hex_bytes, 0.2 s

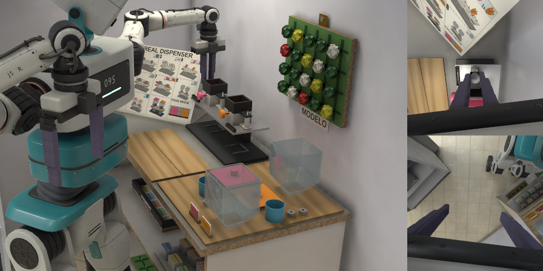R -244 527 1038, 0 100 0, 43 0 90, 128. L 28 710 2148, 0 100 0, 85 0 53, 22. Base. Camera 908, 1 40 92, 100 -2 0

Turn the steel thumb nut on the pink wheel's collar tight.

800800800800800800000800800800802803CF6FF7800800800
